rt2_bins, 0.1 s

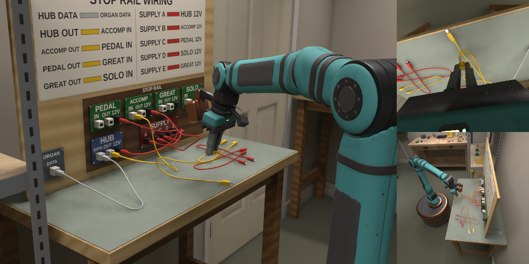R 531 -328 967, 26 -3 -97, 11 99 0, 12. Base. Camera -80 788 1374, 49 -83 -27, -86 -51 1

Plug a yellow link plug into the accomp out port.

0 128 128 128 128 128 128 252 128 128 128
